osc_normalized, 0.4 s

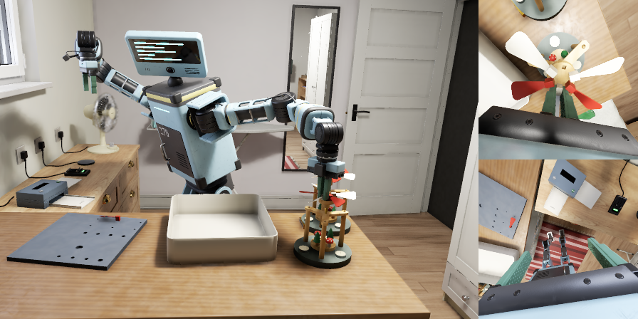R 412 -135 489, 0 0 -100, 0 -100 0, 110. L -58 821 223, 0 1 -100, -19 98 1, 10. Base. Camera 870 1632 666, -56 -78 -27, -82 58 3

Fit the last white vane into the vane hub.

[0.000, 0.000, 0.000, 0.000, 0.000, 0.000, -1.00, 0.003, 0.004, 0.066, 0.000, 0.000, 0.000, 1.00, 0.000, 0.000, 0.000]
